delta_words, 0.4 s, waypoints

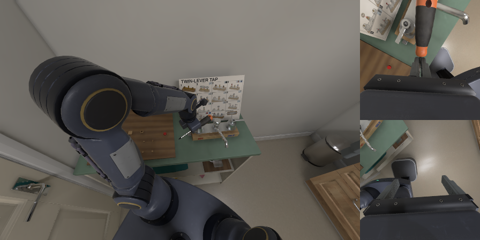R 464 293 104, 0 100 0, 90 0 -43, 110. L 61 532 359, 20 97 12, 51 0 -86, 5. Base. Head 25 52. Camera 1583, 0 78 62, 100 0 0

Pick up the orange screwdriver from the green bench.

R left 70 up 1 away 48 tipaway 0 close 40 L right 16 up 12 near 11 tipaway 2 cw 29 tipright 6 close 5 B500500499
